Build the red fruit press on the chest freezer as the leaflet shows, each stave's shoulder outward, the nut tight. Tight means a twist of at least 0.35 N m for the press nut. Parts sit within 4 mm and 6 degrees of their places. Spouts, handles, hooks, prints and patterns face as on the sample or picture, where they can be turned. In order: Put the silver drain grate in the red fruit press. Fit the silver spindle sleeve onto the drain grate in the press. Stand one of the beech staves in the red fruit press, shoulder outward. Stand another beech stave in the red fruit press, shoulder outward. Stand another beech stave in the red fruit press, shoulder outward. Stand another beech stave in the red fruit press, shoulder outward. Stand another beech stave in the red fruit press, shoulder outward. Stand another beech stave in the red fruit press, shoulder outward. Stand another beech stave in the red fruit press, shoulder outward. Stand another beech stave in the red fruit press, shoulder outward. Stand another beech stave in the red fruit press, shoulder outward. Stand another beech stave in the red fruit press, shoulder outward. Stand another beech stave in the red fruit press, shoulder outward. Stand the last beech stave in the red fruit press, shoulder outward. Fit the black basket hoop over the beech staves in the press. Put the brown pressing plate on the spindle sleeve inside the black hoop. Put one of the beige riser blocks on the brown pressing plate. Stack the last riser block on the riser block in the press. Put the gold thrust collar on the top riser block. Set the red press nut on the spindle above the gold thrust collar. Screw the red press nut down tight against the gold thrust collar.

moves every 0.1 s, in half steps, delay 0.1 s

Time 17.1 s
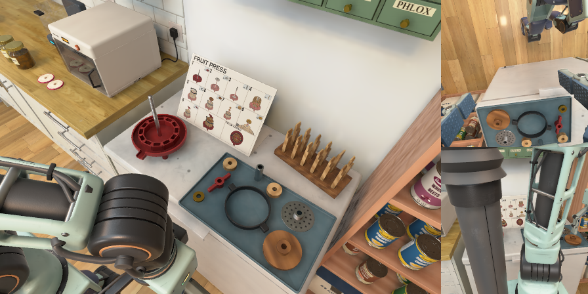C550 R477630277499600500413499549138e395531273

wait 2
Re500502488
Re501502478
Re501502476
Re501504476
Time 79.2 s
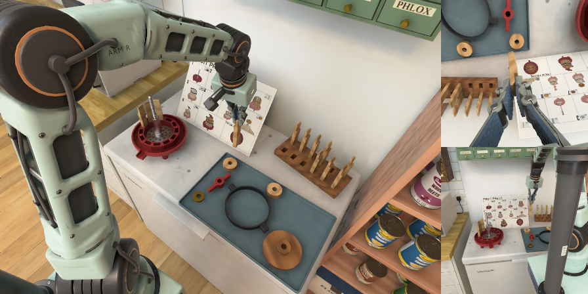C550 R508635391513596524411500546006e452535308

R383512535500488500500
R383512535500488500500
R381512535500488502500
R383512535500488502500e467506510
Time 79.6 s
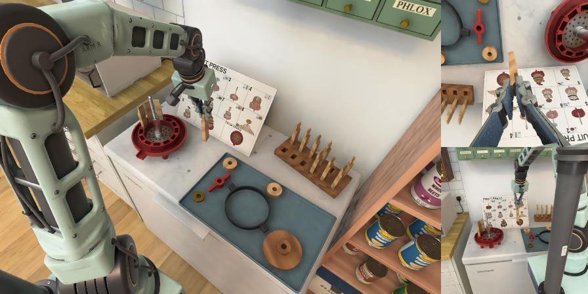C550 R482638399511596525408500539006e447534306

R384512535500488500500
R383512535500488500500
R383512535502488502500
R383512535502490502500
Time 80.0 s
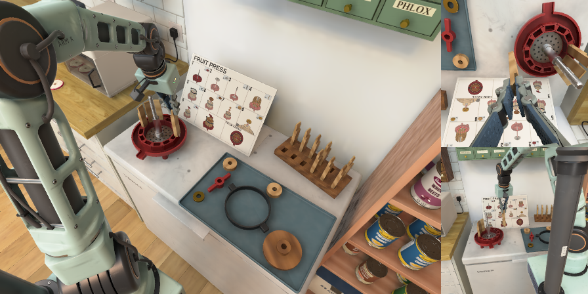C550 R457641407509596525405501530006e440536310

R389512534500492500500
R393512533500494500500
R412508531502492502500
R433506529502488502500
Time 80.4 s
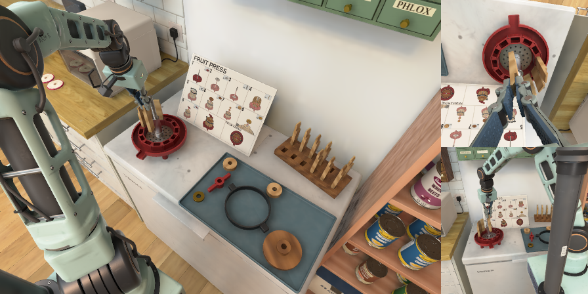C550 R433644414508596525403501525006e432539316

R448506532502476502500
R460512537500466500500
R471528531500464500500
R483542523502468502500
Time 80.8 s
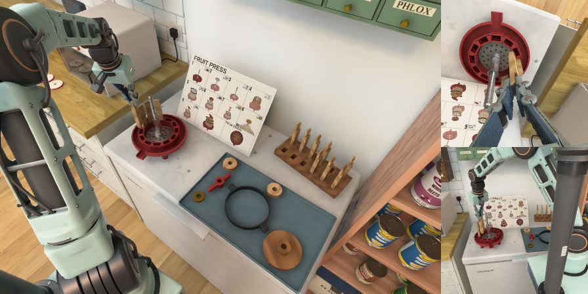C550 R422646422502596526400501506006e429543322

R491542513502480502500e498512522
R500532502
R498516498
R500504500
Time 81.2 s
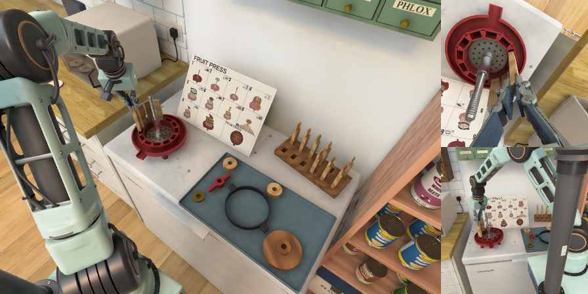C550 R420654424498596527400500493006e428546327

hold
hold
R500510500
R502518502500502500500
R502522502
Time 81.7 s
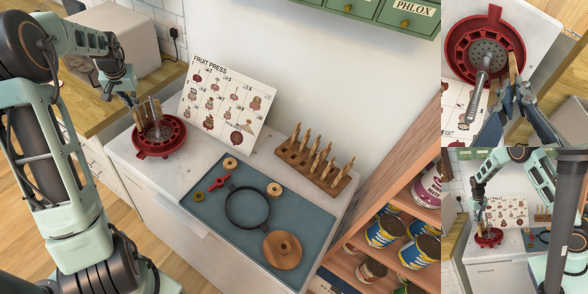C550 R420655424498596527400499494006e428546328

R500520500
R500520500
R500524500
R500526500
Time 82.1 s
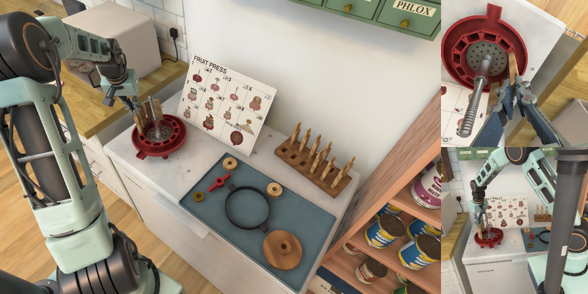C550 R421659424498596527400500494006e428548330

R500520500
R500512500
hold
hold
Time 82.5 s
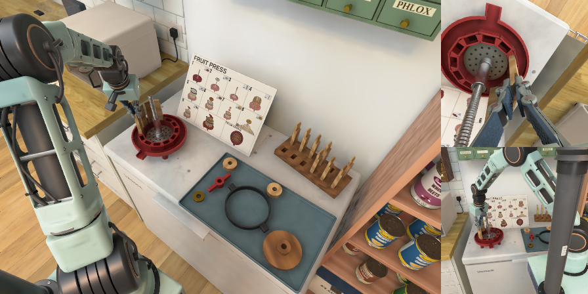C550 R421664424498596527400500494006e427549332

R500502500500500500514
hold
hold
hold
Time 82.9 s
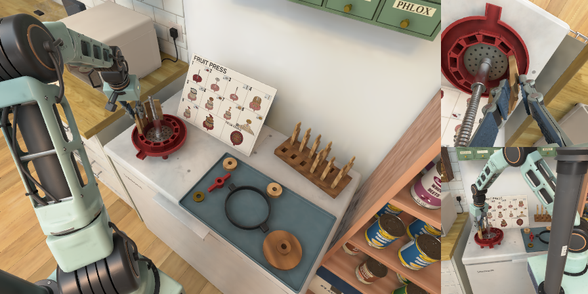C550 R421664424498596527400500494021e427549332

R500492500
R500478500
R500464500
R500452498
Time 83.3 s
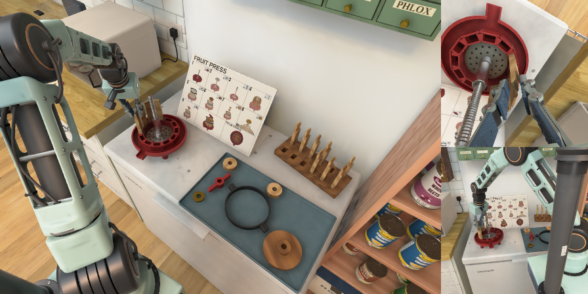C550 R421661424498596527400499494021e427549331

R504458489
R514476472
R532492462498502500500
R556500465498504500500
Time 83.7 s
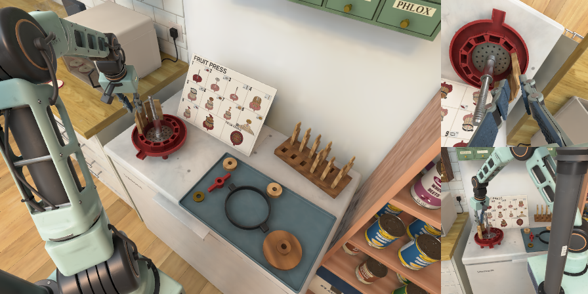C550 R423654420498596527400500495021e429545325

R586504469498508500500
R610506472496514499500
R622506474496518499500
R623504478494520501500
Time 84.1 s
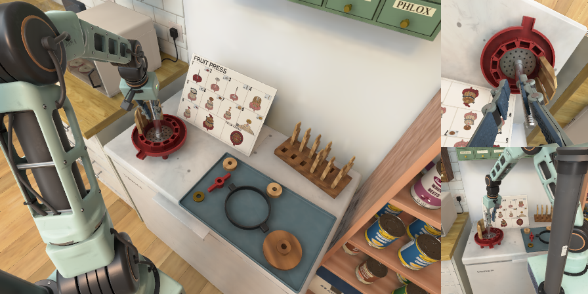C550 R443654413500597525400500503021e436541321

R625504479494520501500
R629506480494520499500e529504510
R625506479494520499500e526506513
R622506480496520499500e531508519
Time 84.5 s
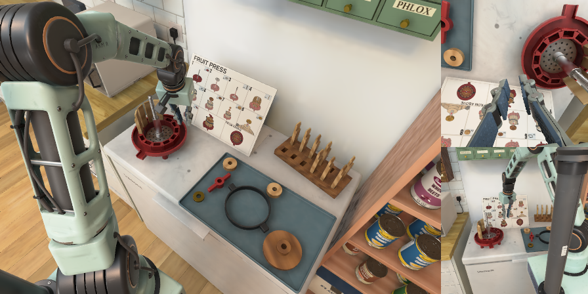C550 R470655408503598521402499518021e444541322

R625506479496520501500e534512521
R627504479496520501500e540516525
R627504479494520501500
R624504481496520501500
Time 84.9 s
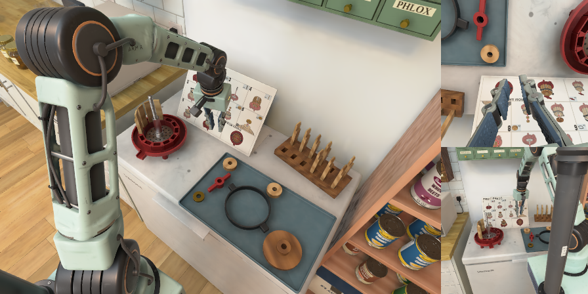C550 R497656403505598517405499532021e452543326

R627506479496522499500
R625506479496522499500
R622506480496520501500
R622506480496520501500
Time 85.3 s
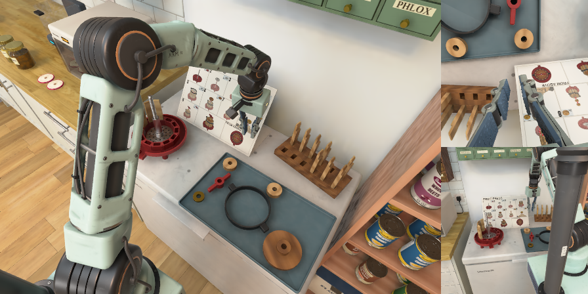C550 R525658398506599513412499547021e463549332

R622504480496520501500
R627504479496520501500e570552529
R627506479498520502500e574560526
R627506479498520502500
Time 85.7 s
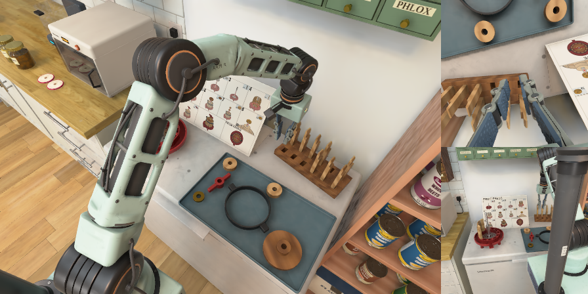C550 R552659393505600508420499560021e479559339

R619504480498520502500
R610504484498518502500
R584504489498514500500
R557502491500508500500
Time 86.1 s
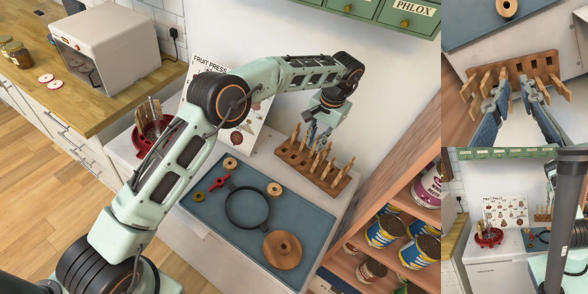C550 R577660389504600505429499571021e498575341

R529498498502504498500
R512498500
hold
hold
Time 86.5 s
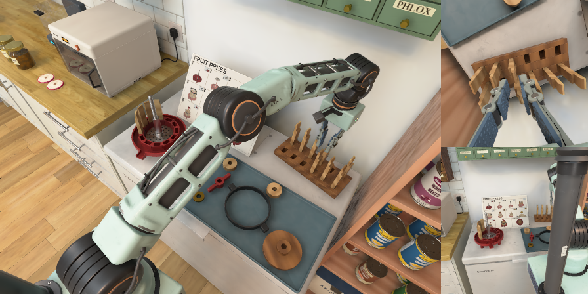C550 R583660388504600505432499573021e505582339

hold
hold
R500514500
R500528500498498500500
R500538500
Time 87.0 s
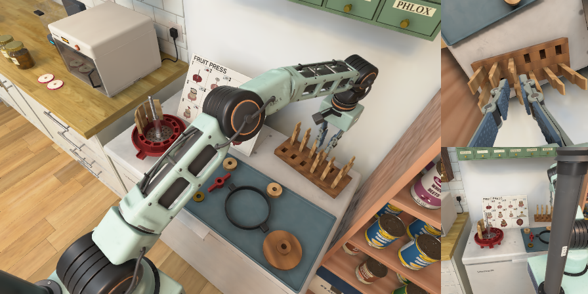C550 R583662388505600505431499573021e505582339

R500538502500500500500
R500536500
R500530500
R500518500
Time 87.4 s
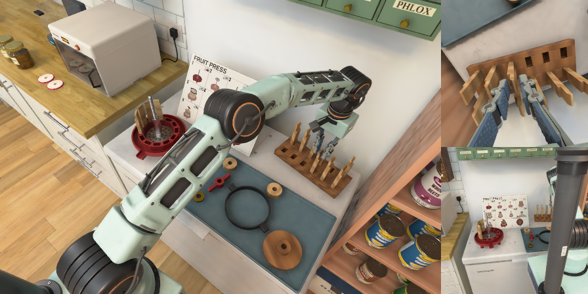C550 R583670388505600505431500573021e505585341

hold
hold
R502498498500500500480
hold
R500500500
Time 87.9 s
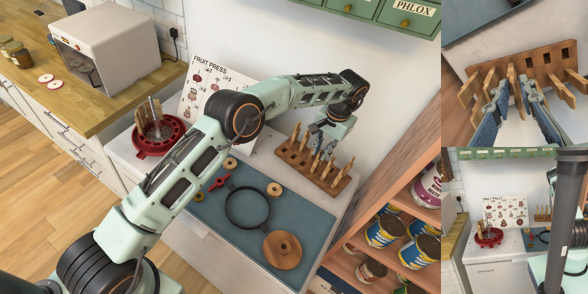C550 R583671388505600505431500572020e505585341

hold
hold
hold
hold
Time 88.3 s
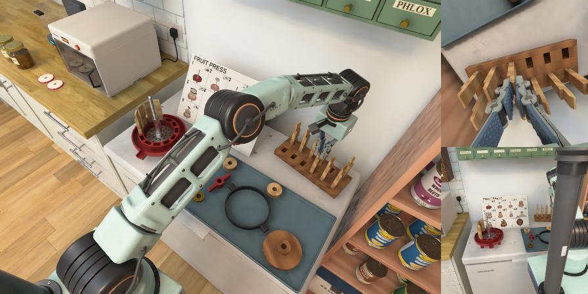C550 R583671388505600505431500573006e505585341

hold
R500486500
R500472500
R494460499
R484462501
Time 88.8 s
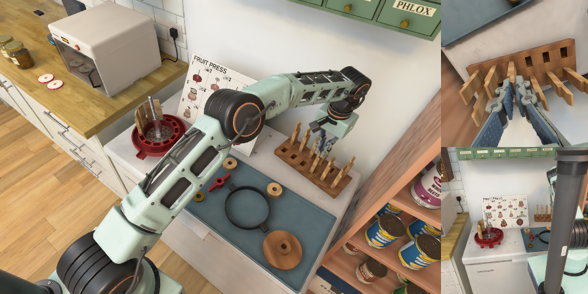C550 R583668388505600505431500572006e505584340

R456466505500504500500
R425476507500510500500
R396482511498518500500e409430514
R379486512498528502500e399434514
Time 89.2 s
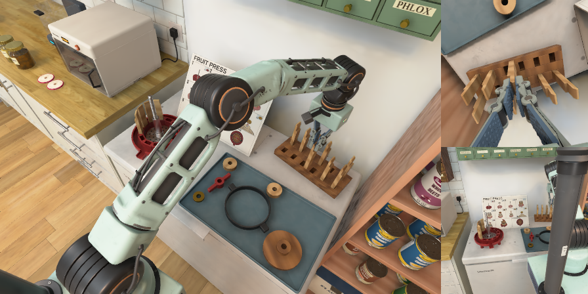C550 R574661389505600505434499575006e496574341

R373490513498536502500e398442508
R375492511500540502500e402450500
R377492511500540502500
R375492513498542502500
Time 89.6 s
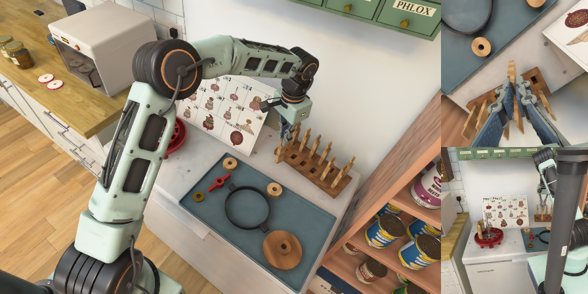C550 R547659392506600504455500589006e474560343

R373492513498542502500
R375492511500542502500
R377492511500542502500
R375494513498542502500
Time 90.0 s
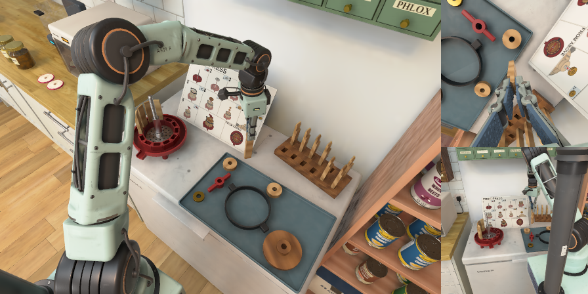C550 R519657395507600501485500599006e455553340

R373494513498542500500e420492483
R375492513500542500500e422494482
R376492515500540502500e430498482
R378494518500540502500
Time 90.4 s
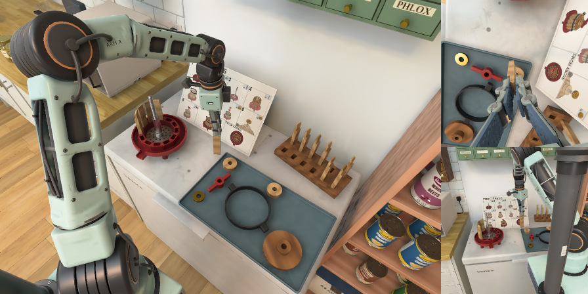C550 R492655398507600499517500599006e437550336

R377494522500542500500
R376492526500542500500
R379492530500542502500
R381494535500542502500
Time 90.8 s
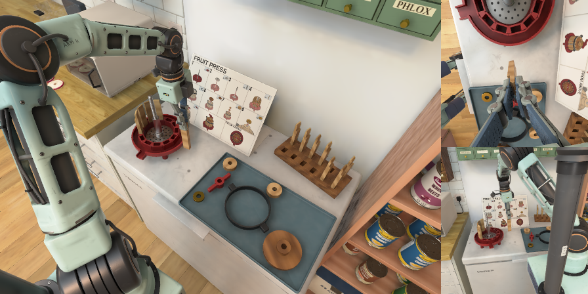C550 R464653403507600496546500589006e423552333

R378494538500542502500e443534507
R380496539500542500500e445538509
R391500535500538500500e455538511
R410504529502532502500e467534512
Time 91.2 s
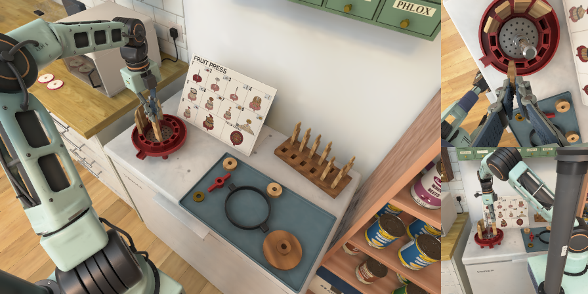C550 R438652411505600494572501570006e411559335

R439508520502522502500
R465510513502514502500
R487508505
R498502502500502500500
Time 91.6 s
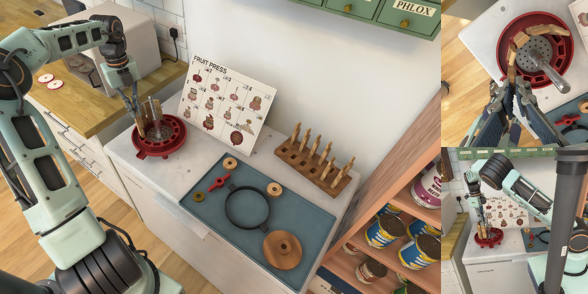C550 R424654416504600493583501556006e405565337

hold
hold
R502510498500502500500
R502518498
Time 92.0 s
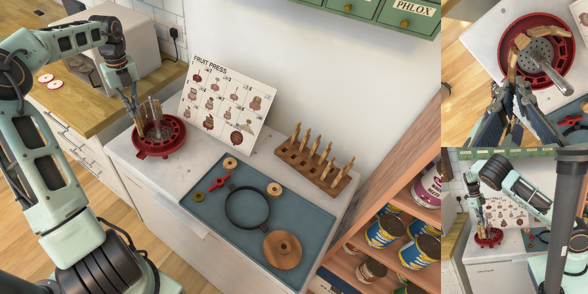C550 R423654417504600493583501555006e405566337

R502520498
R500518500
R500522500
R502526500
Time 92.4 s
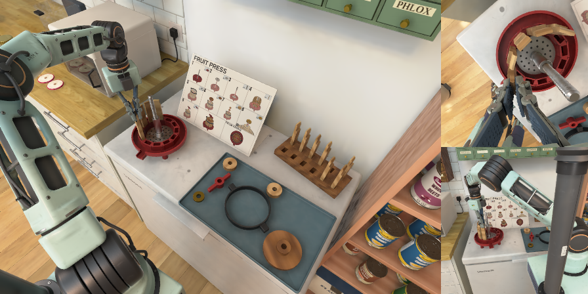C550 R424658416504600493584501554006e404567338

R500526500
R500520500
R500512500
hold
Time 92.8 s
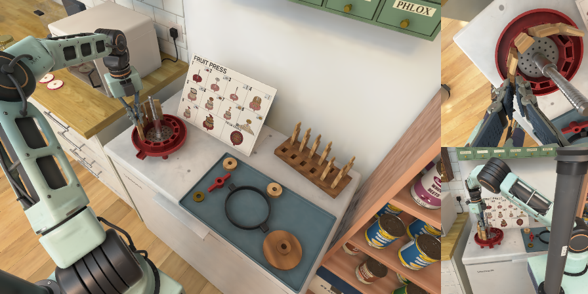C550 R424663416504600493584501554006e404568339

hold
R500500500502500500514
hold
hold
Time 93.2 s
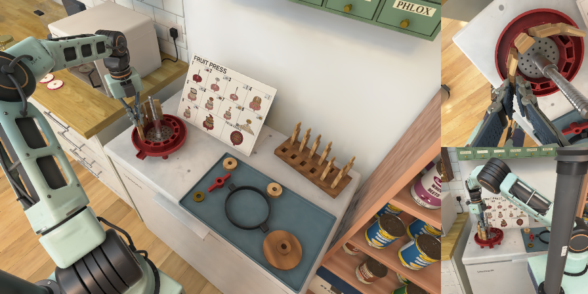C550 R424664416504600494584501554010e404568339

hold
R500498500
R500486500
R502470500
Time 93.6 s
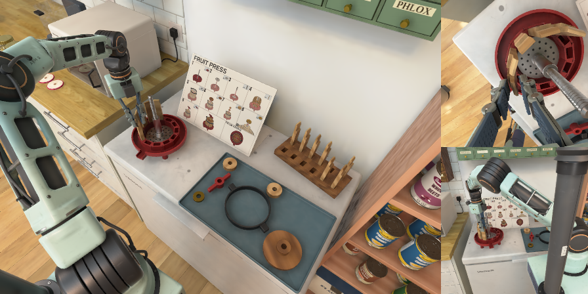C550 R424664416503600494584500554021e404568339

R502460498
R507456497
R528464485
R553478472498496500500
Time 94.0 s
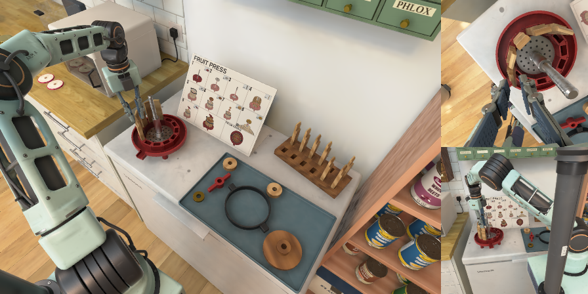C550 R424656416503600494584500554021e405565337

R580490457498488500500
R600498449500480500500e529460477
R610502443500472500500
R612504443498464498500
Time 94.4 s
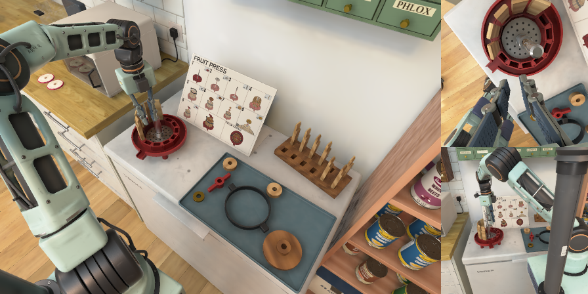C550 R440653407504600494579501561021e411557332

R613506448498462498500
R618506453498460498500
R621506460498460498500
R619506467498460498500
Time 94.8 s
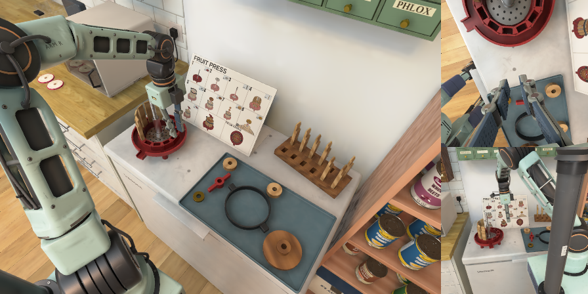C550 R468654394506600496555500583021e425548328

R622506474498460498500
R622506482498462500500e559504522
R628506485500460498500e562510527
R627506489500460498500
